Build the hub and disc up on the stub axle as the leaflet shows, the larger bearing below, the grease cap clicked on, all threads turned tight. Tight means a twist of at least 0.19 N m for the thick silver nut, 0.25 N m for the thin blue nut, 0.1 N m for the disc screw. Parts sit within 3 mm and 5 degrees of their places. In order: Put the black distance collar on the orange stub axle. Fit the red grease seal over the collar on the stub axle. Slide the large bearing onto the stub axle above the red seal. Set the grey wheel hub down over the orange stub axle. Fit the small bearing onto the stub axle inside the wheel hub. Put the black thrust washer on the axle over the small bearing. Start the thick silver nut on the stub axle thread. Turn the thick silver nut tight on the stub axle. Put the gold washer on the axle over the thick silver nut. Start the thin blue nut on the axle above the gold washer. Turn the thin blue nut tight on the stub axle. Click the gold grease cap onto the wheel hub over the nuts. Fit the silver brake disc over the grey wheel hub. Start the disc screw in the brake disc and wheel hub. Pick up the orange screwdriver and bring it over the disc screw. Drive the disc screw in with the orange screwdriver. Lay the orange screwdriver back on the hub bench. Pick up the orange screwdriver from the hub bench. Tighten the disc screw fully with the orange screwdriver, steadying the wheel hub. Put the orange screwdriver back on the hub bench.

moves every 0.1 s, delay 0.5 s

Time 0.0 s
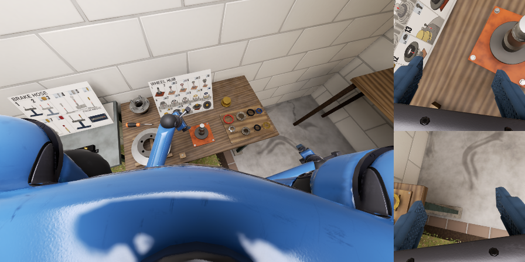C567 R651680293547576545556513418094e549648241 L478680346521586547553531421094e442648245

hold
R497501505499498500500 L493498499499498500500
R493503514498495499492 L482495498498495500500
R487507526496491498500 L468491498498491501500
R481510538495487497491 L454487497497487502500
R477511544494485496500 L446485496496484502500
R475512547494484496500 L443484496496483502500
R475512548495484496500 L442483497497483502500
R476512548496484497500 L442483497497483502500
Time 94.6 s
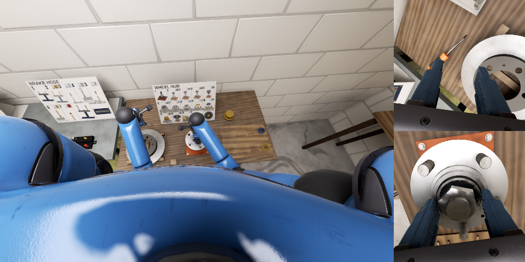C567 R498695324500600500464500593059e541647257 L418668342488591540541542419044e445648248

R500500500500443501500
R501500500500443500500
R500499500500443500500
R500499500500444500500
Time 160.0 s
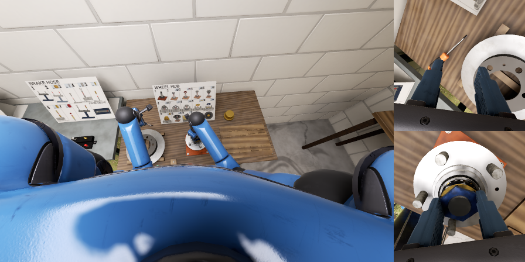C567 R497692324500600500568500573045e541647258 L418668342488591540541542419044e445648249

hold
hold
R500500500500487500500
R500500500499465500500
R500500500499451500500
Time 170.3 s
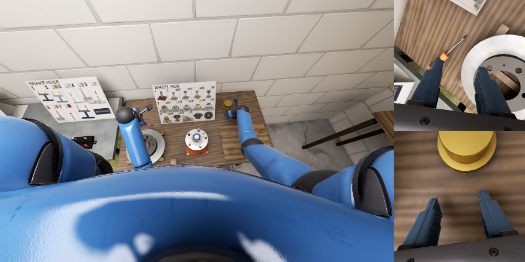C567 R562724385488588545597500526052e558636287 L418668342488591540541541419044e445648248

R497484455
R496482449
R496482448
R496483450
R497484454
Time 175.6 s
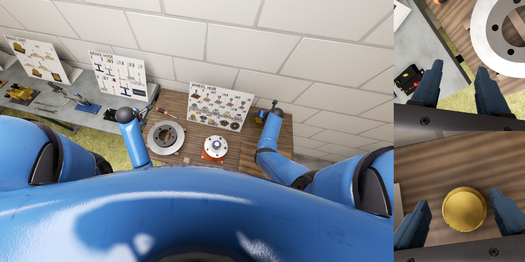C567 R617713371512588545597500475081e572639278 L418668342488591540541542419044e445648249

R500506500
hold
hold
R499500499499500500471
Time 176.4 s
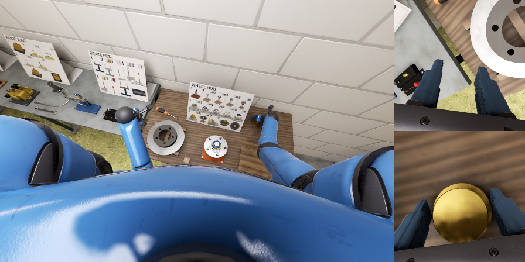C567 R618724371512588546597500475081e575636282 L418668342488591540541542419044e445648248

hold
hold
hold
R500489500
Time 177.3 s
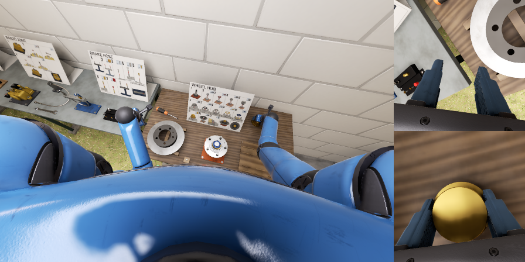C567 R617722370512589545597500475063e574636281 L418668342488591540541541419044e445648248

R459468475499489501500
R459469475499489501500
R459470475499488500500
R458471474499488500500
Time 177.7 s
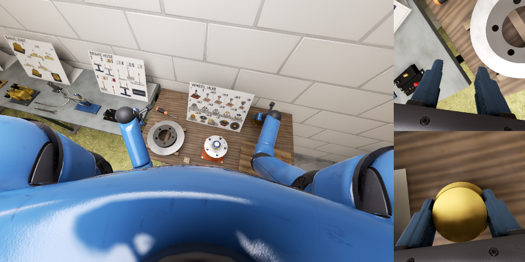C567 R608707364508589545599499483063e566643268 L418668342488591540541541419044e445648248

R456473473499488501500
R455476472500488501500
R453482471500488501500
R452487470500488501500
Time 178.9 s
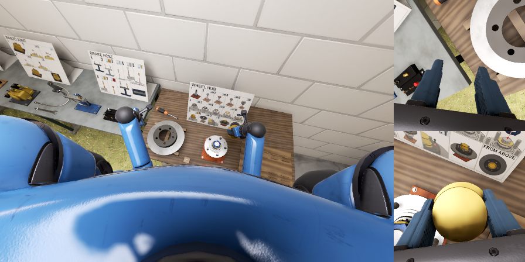C567 R549681327485589542594500535063e550647225 L418668342488591540541541419044e445648248

R487502493500497501500
R496501498
hold
hold
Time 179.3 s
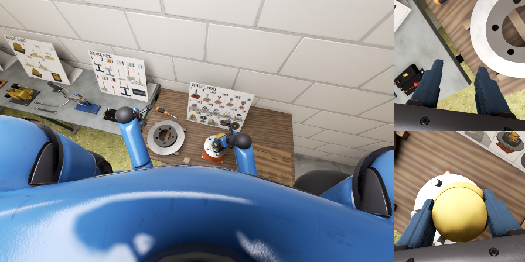C567 R530682316478589541588499548063e556644215 L418668342488591540541542419044e445648249

hold
hold
R500507500500500499500
R501516500
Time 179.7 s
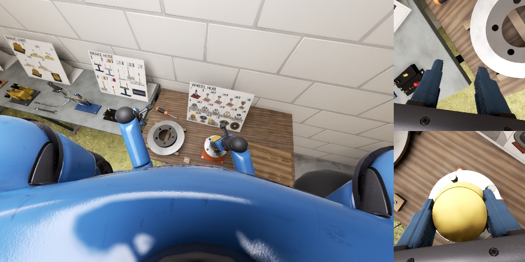C567 R527682314476588540586500550063e558644213 L418668342488591540541542419044e445648248

R501522500
R500524499
R500519499
R500513499
R500510500
R500510500
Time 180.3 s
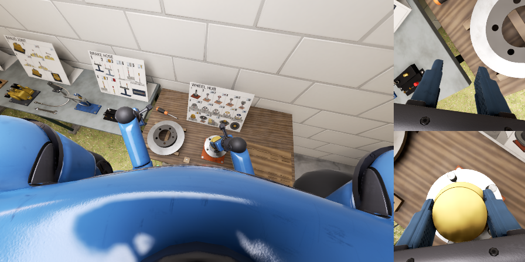C567 R527687314477589540586499550063e558644213 L418668342488591540541542419044e445648248

R500513500
R500516500
hold
R500516500
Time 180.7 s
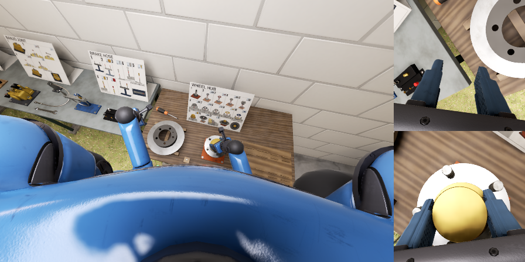C567 R527695314477589540586499551063e558643212 L418668342488591540541542419044e445648249

hold
hold
R500511500
R500506500
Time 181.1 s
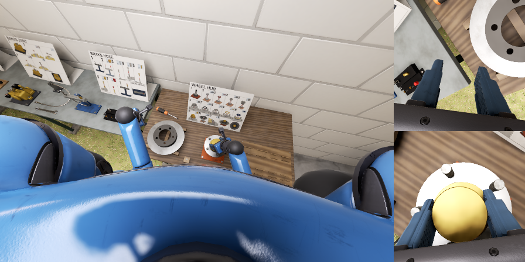C567 R527696315476588542586500550063e558643214 L418668342488591541541542419044e445649250

R500501501
R500497501
R500496501
hold
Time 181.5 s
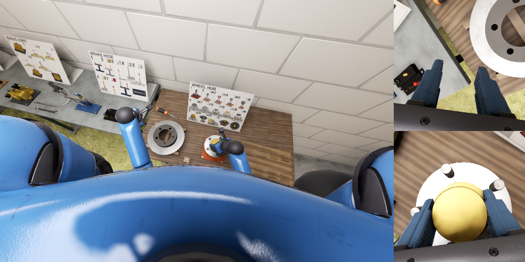C567 R527696315476588542586500550063e558643213 L418668342488591541541542419044e445648250

hold
hold
R500496501500500499520
hold
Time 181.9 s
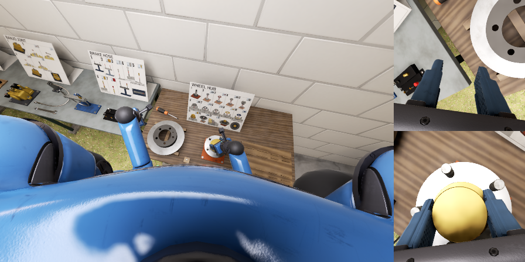C567 R527695314476588540586500550063e558643212 L418668342488591540541541419044e445648248

hold
hold
hold
hold
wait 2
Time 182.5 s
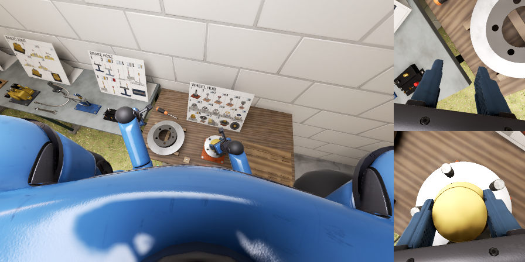C567 R527695314477588540586500550063e558643212 L418668342488591540541542419044e445648249

R500491500
R500480500
R500469499500498499500
R500463499501496498500
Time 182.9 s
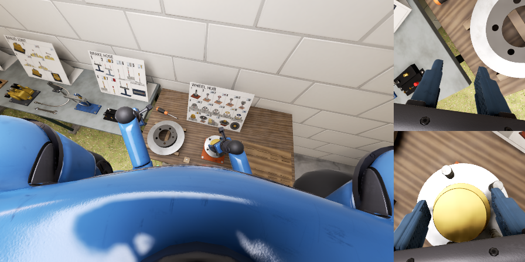C567 R527694314477589540586499550083e558643212 L418668342488591540541542419044e445648249

R500468500501496499500
R499478501501498499500
R500489500500499499500
R500497500
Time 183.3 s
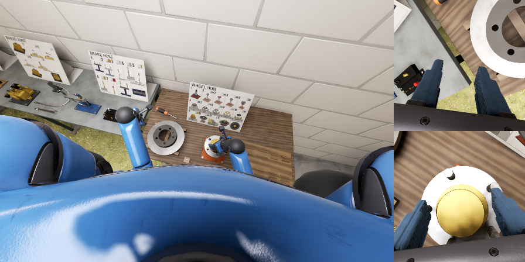C567 R527688314477589540586499551083e558643213 L418668342488591540541542419044e445648249

hold
hold
hold
B498503495
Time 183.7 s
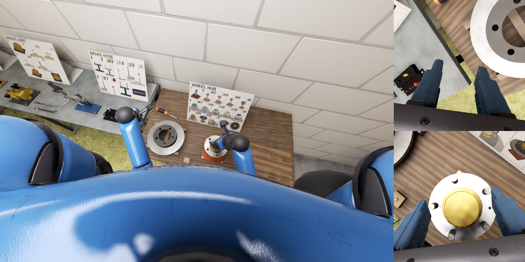C567 R527676314477589540584496555083e558644215 L418668342488591540541542419044e445648249

B494509486
B489516477
B486522469
B483527461
B480531455
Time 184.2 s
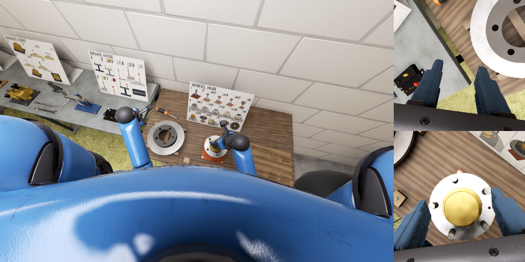C567 R527676314477589540584497555083e557644215 L418668342488591540541542419044e445648249

B478535450
B477537447
B477538444
B477538444
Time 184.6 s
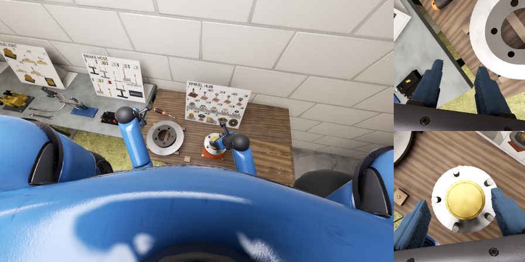C567 R527676314477589540584497555083e555644213 L418668342488591540541542419044e443648248

B478537446
B479535449
B480532453
B482528459
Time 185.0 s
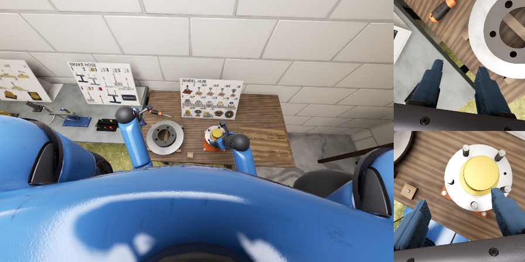C567 R527676314477589540584497555083e555644213 L418668342488591540541542419044e443648249

B486522467
B490516476
B493510484
B497504493
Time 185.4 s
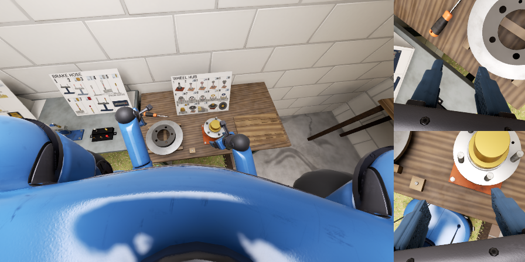C567 R527676314477589540584496555083e556644214 L418668342488591540541542419044e444648249

hold
hold
R501500500
hold
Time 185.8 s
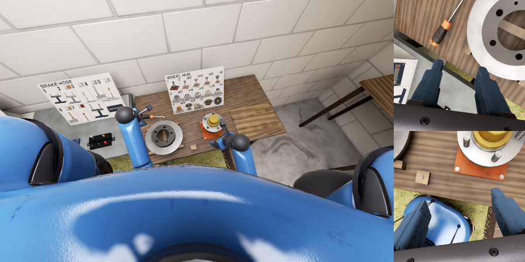C567 R527676314478589540584496555083e559644216 L419668342488591541541542419044e446649249

hold
hold
hold
hold
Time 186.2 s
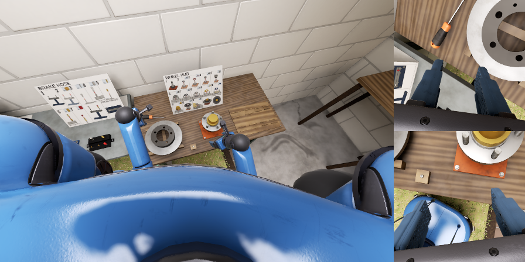C567 R527676314477589540584497555083e557644215 L418668342488591540541542419044e445648248

hold
R492506503501489498490 L497508499498511499500
R482512507503477496473 L493517498495522498500
R475516511505468495500 L489524497494531498500
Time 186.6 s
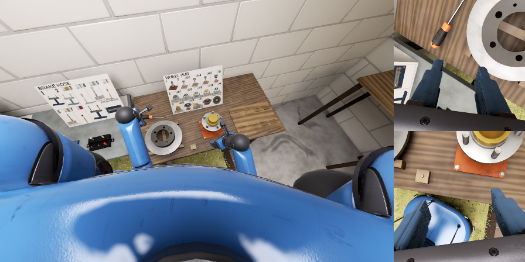C567 R527676314477589540584496555083e558644215 L418668342488591540541542419044e445648249

R470519512507461495467 L487529497495538497500
R468521513509459495500 L487530497497541495500
R469521513511459496500 L488529496500541494500
R470521512512459498500 L488529495502541493500
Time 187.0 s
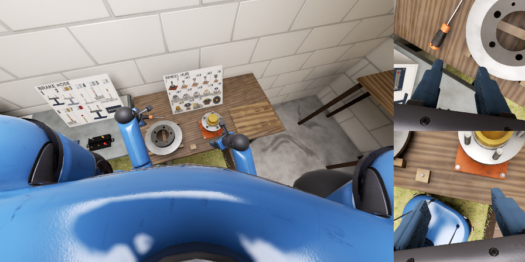C567 R524678315475589538576494564083e557645218 L417671342494592539531539413044e444649250

R470520512514460499500 L488529495504541493500
R470520512515460500500 L487528495507540492500
R470520512516460500500 L487528495509539490500
R470519512517462501500 L487527495511538489500
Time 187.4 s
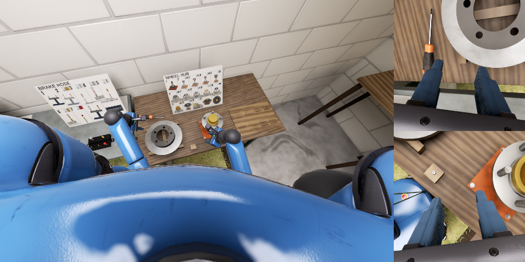C567 R513685320463588531535482592045e556647225 L413682340516594531487533407044e442648256

R471519511517464502500 L488526495513535489500
R476516509516469503500 L492524496512529490500
R481512508514475503500 L496522497510522492500
R483511507513478503500 L498521496509519492500
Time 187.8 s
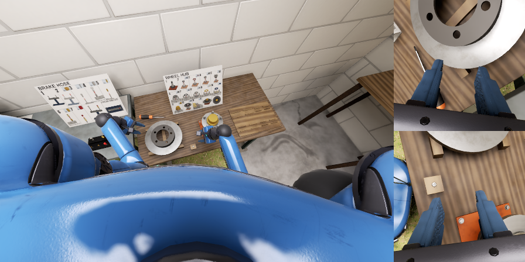C567 R500695325449583521475463589045e553648237 L407695339543588518440543433044e432647266

R479515507514477504500 L503520496507514494500
R472522508517473505500 L510519498504506498500
R472523507514478505500 L511515499
R479520504507489502500 L506506500500500500500
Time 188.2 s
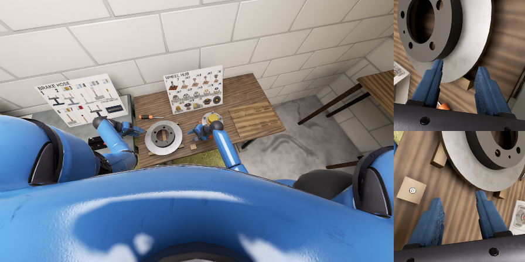C567 R486704331437577510435441548045e549648251 L402708336565576504426565483044e416639281

R488514500
R495506499 L500499499
hold
hold
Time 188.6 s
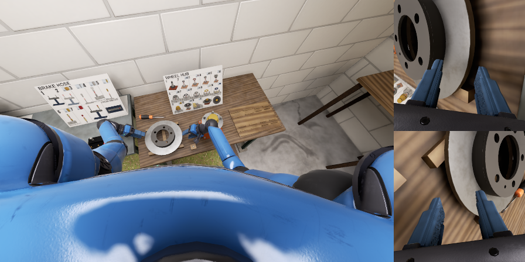C567 R475712335430572502429430507045e543645264 L404716336571570499430571501044e411635286

L500500500
hold
hold
hold
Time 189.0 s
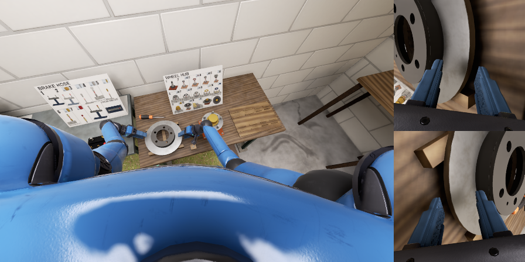C567 R471717335430571501429430501045e541644267 L405717336571570499430571501044e411635286

hold
L501499499
hold
hold
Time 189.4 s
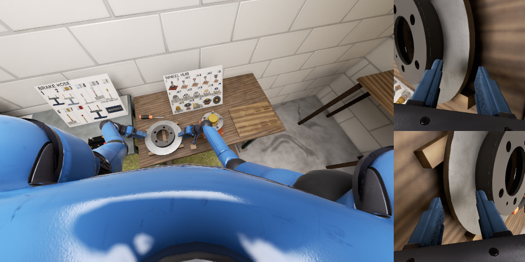C567 R471717335430571501429430501045e541644267 L405717335571570499430571501044e411635287

hold
R495505500500500501500 L505505500
R491509499 L510509500
R489511499 L512511500
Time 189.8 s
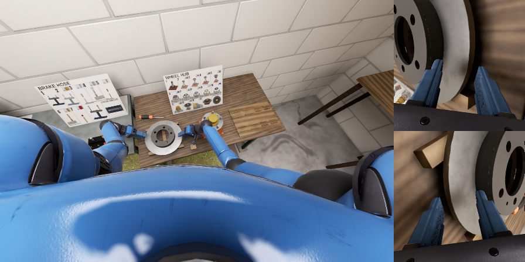C567 R471717335430571501429430501045e541644267 L405717335571570499430571501044e411635286

R489511499 L511511500
R490507500 L510509500
R492505500 L508506500
R496502500 L505503499
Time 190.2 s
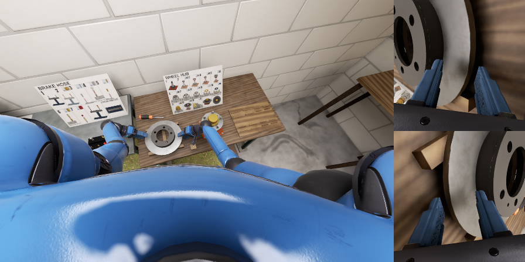C567 R469719335429571501429429501045e540644269 L407719335571570499430571501044e412635287

hold
hold
R498501499500500500460 L502501499500501500460
R498501499500500500460 L502501499500501500460
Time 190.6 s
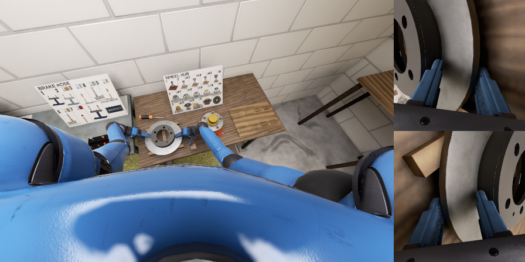C567 R465723335429571501429429501045e537642271 L411723335571570499430571501044e413635287

R498501499500500499460 L502501499499500500460
R499501500500500499460 L502501499499500500460
L503499499500500500490
L503500499500500501490
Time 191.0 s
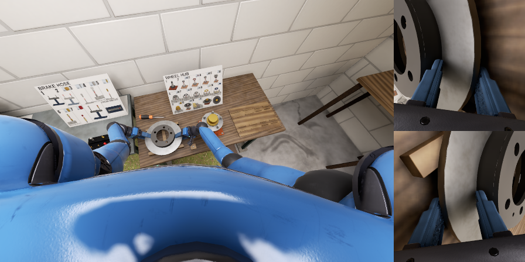C567 R464723335429570501430429501044e537642272 L411723336571571499429571501044e413635287

L503499499499500502490
R497498500 L504497499
R496496500 L504495499
R496495500
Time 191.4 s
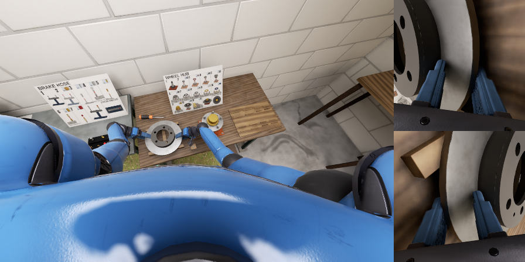C567 R465723335428569501431428501037e537642271 L411723335572570499430572501037e412635287

hold
L504495499
hold
hold
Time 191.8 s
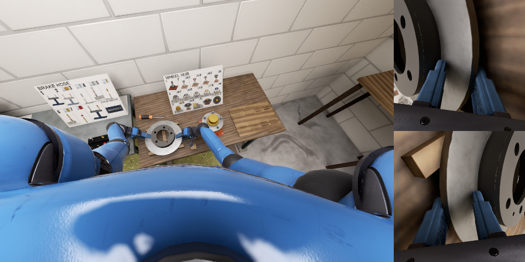C567 R465723334427568501432427501037e538642271 L412723335572569499431572501037e413635287

hold
R496488500 L505488499
R497479500 L506480499
R502468502 L511472500
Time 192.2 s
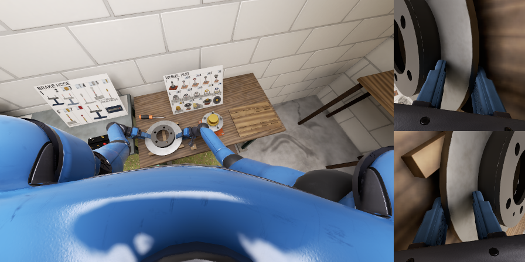C567 R465723334427569501431427501037e538642270 L412723334572570499430572501037e414635286

R509463502 L518467500
R517463502 L526466500
R522465503 L531468500
R524467503 L533470501
R525468504 L534471502
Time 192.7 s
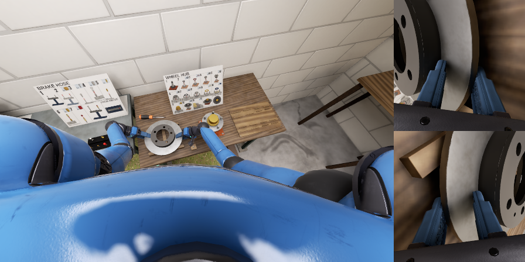C567 R467718333428570501430428503037e541644266 L413717334572570498430572500036e418639281

R525469504 L534471502
R524469503 L534471501
R524468502 L533471500
R525468502 L534471500
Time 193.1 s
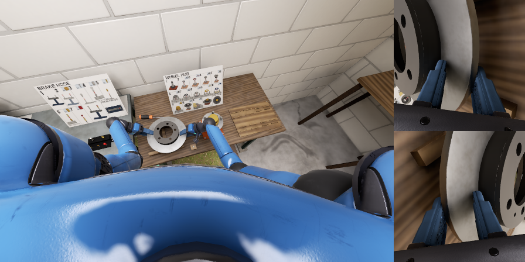C567 R477707334429570500430429502037e545646260 L423706335571570499430571500036e428644273

R525469503 L535472500
R526470503 L535472501
R527472504 L536474502
R528475506 L537477504
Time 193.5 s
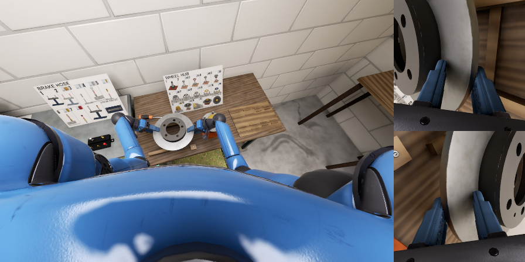C567 R490697335429570500430429502037e549647256 L436696336571570499430571499036e435646267

R529478507 L538481505
R530481508 L539483507
R530485510 L540486508
R530488511 L540489509
